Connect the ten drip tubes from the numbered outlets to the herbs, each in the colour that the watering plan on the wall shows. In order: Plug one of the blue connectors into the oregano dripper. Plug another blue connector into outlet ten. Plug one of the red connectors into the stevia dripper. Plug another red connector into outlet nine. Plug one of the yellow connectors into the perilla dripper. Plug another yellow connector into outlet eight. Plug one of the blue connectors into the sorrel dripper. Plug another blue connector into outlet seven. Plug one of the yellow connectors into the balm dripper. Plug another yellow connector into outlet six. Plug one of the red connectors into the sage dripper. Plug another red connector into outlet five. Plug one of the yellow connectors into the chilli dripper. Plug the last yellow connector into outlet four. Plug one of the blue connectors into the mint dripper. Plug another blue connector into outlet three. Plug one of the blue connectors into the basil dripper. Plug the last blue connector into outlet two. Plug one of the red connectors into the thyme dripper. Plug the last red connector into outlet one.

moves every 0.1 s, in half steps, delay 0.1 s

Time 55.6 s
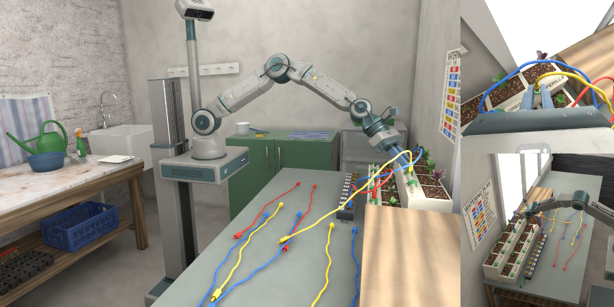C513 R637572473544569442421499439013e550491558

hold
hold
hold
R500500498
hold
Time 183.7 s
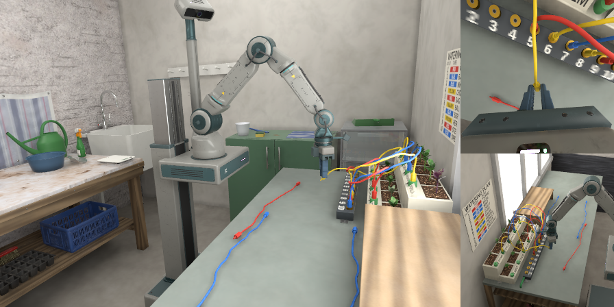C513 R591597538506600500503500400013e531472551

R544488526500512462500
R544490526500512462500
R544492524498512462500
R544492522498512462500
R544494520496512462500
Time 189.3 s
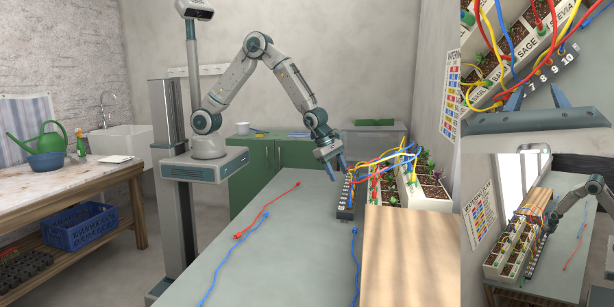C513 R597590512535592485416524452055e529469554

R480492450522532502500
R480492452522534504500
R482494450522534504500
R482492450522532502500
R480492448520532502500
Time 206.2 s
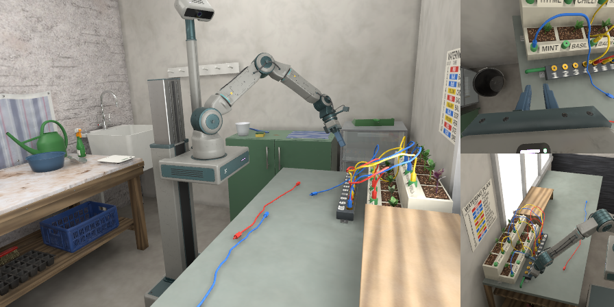C513 R631583604532588464454482413024e538484619

R457516440500480536500
R459516440500480534500
R459516440500478534500
R461516440502476532500
R461514440504476532500
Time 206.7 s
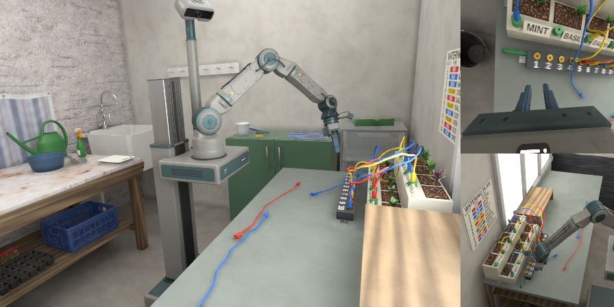C513 R620587589510594468479471407024e542480604

R459514442506476532500
R461514442506476532500
R461516442508476530500
R461516442510478530500
R461516442510480532500
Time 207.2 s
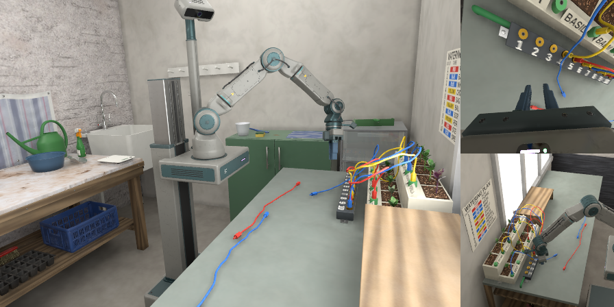C513 R609591574490596474508475403024e545481589

R461516442508480534500
R461516442508480534500
R461514442508480534500
R459514440506482534500
R459518440502482534500
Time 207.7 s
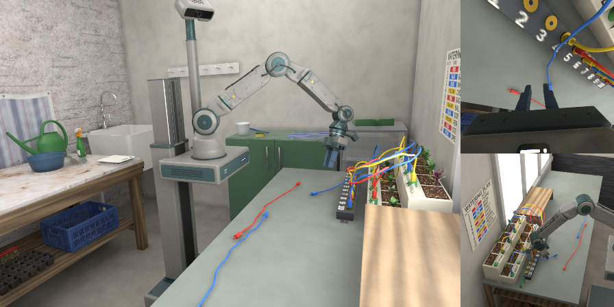C513 R599595559466592478531489406024e550486577

R459522440500482534500
R457534440498482534500
R457544442494482530500
R468552458494488520500
R480550480496494510500
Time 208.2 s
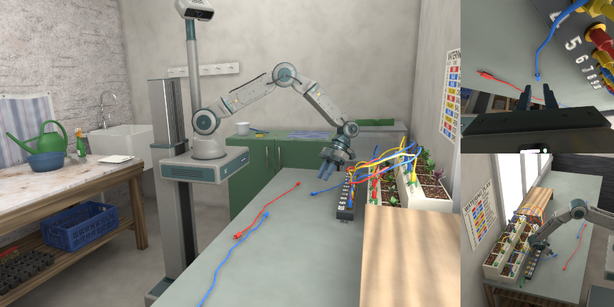C513 R588604544445578470547499412024e556497571

R492534492
R498512498
hold
hold
R482504494
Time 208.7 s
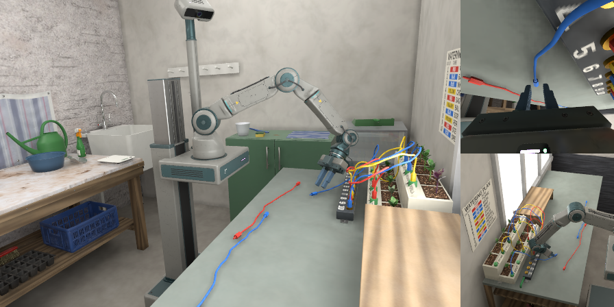C513 R587609543444577469548500412024e558502570

R466510486
R464518484
R476524490
R490524496
R496518498
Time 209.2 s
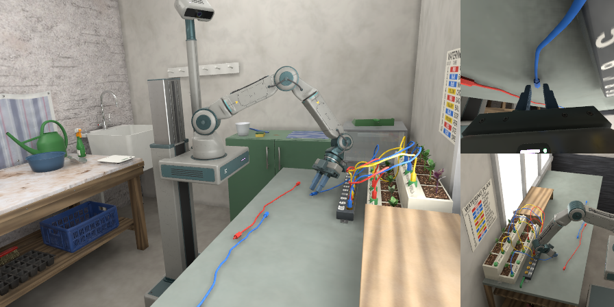C513 R580614540444577469548500413024e557501569

R500510500
R500504500
hold
R500500500502498500476
hold
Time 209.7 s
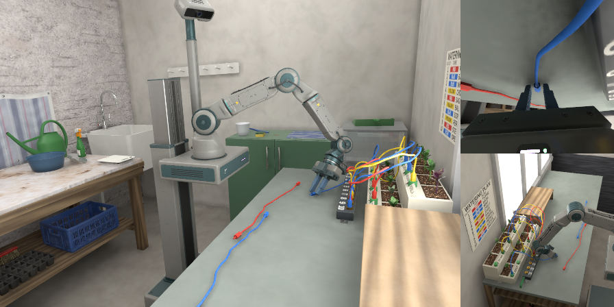C513 R580616540444577469548500413023e558502569

R500500500500500500500
hold
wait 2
R500472500502504496500
R504448502506508490500
R508442504512514480500
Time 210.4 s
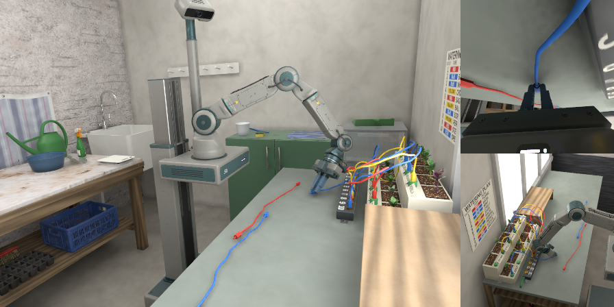C513 R581612540445578470547500412012e557501569

R514454508514518472500
R522464512514520470500
R526470516514520468500
R530476518512520468500
R532478520512520468500
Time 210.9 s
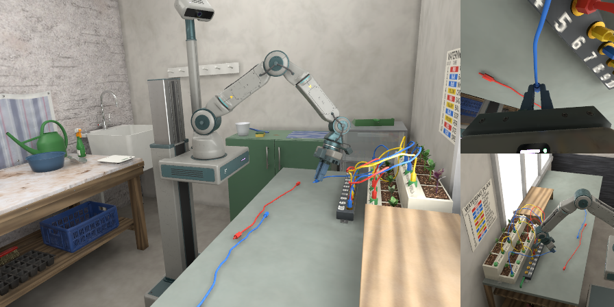C513 R586602543464592487532500405012e548485563

R534484520510520468500
R536486520510520466500
R536488522508520466500
R534488520506520466500
R534490520504520464500
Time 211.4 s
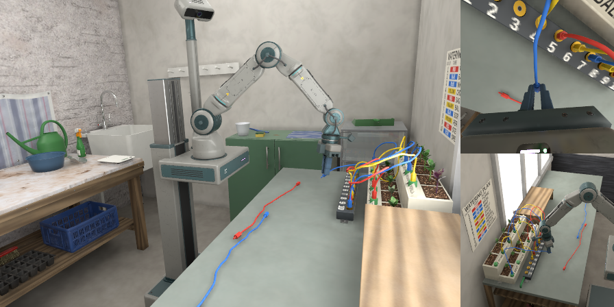C513 R595598548491600499515500401012e540477560

R534490522504520464500
R534490522504520466500
R536490522502520466500
R536490522500520466500
R534490522498520464500
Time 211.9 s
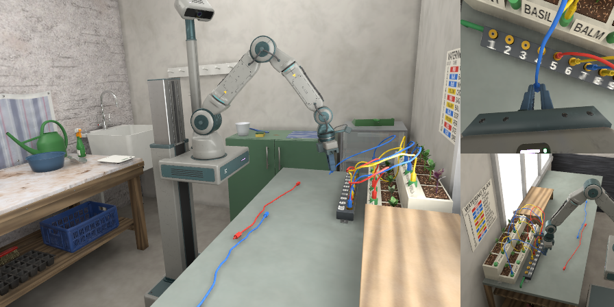C513 R604595553522597499496500400012e535471562

R534492520496520464500
R536494520496518466500
R538496518496520466500
R538500514494520466500
R538504512492520466500
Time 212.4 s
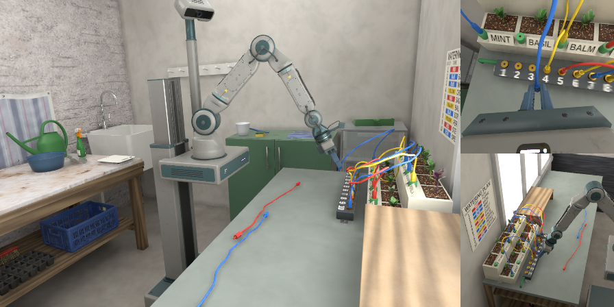C513 R614593558550586490478501402012e535470572

R538506510490520468500
R540512504488520468500
R540518498488520468500
R540528492490516476500
R538530488494510484500
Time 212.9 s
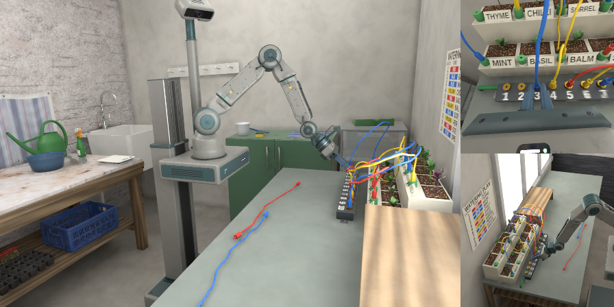C513 R624596559569567472462500408012e543478590

R524522490
hold
R500500500
hold
hold
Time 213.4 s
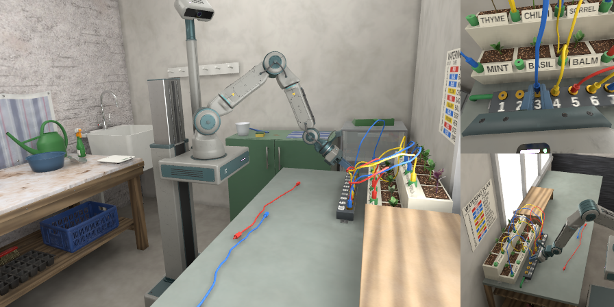C513 R628600558571563469459500409012e548485593

hold
hold
hold
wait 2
R500502502498500500500
R502506502496500502500
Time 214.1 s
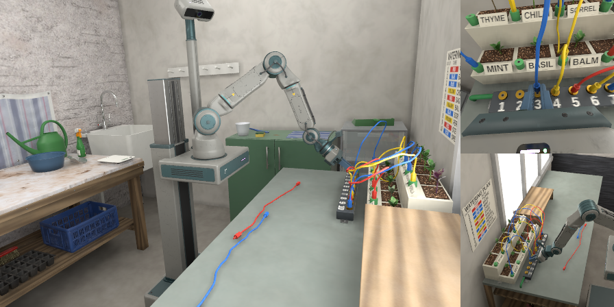C513 R628600558571563469459500409012e548485593

R502510502
R500514500
R498518500
R500524500
R500528500502500504500
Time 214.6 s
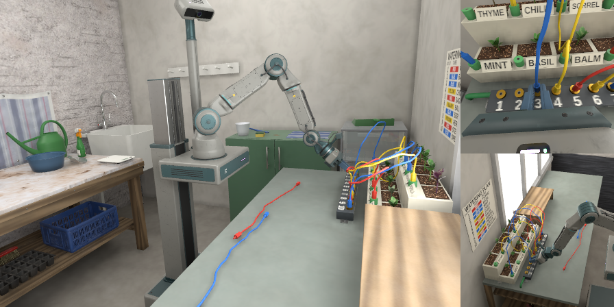C513 R628603558570563468459498409012e550488595

R500532500
R500530500
R500520500
R500510500500500504500
R500502500500500502500
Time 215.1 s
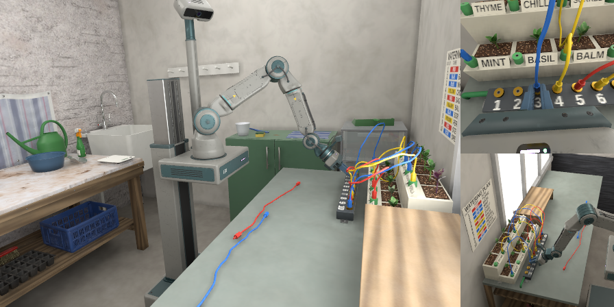C513 R628606558571563467459499409012e551490594

R500498500
R500496500
hold
hold
R498498500
